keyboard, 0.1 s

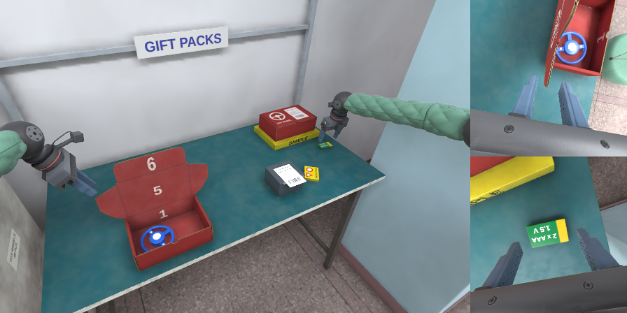R 453 715 1084, -6 98 16, 94 0 34, 76. L -403 536 547, 39 90 18, 46 -2 -89, 30. Base. Camera 773, 0 61 79, 100 -1 0

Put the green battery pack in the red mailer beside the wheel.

R> a1 f8
